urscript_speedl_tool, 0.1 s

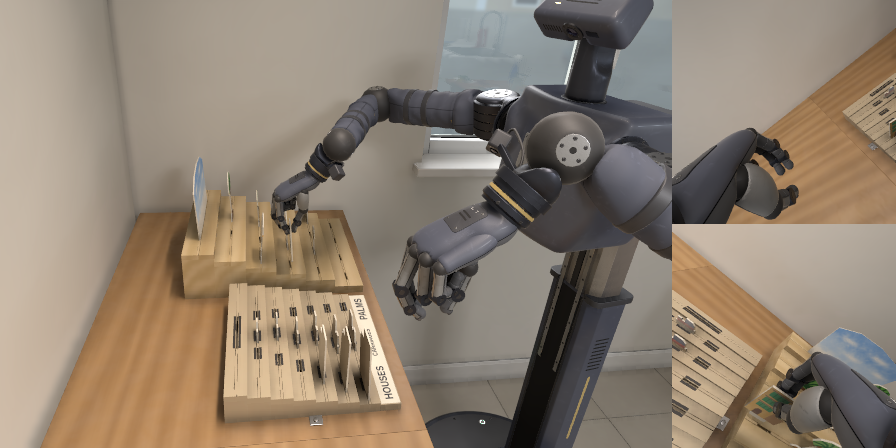R -76 545 1060, -1 100 0, -99 -1 -15, 0, tips 15 40 124, 23 53 125, 6 53 125, -9 40 58, -21 41 53. L 132 346 496, 0 100 0, 99 0 15, 19, tips 15 -30 124, 24 -64 125, 7 -64 125, -10 -40 66, -21 -39 60. Base. Camera 1549, 2 45 89, 100 -6 0

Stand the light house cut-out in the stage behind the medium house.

speedl(in_tool([0.221, 0.000, -0.040, -0.04, -0.03, 0.00]), a=5) # right
rq_move(255) # right
set_thumb([0.000, 0.000, 0.000]) # right
set_index([0.000, 0.000, 0.000]) # right
set_middle([0.000, 0.000, 0.000]) # right
set_ring([0.000, 0.000, 0.000]) # right
set_little([0.000, 0.000, 0.000]) # right
speedl(in_tool([0.000, 0.000, 0.000, 0.00, 0.00, 0.00]), a=5) # left
rq_move(203) # left
set_thumb([0.000, 0.000, 0.000]) # left
set_index([0.000, 0.000, 0.000]) # left
set_middle([0.000, 0.000, 0.000]) # left
set_ring([0.000, 0.000, 0.000]) # left
set_little([0.000, 0.000, 0.000]) # left
set_base([0.000, 0.000, 0.00])
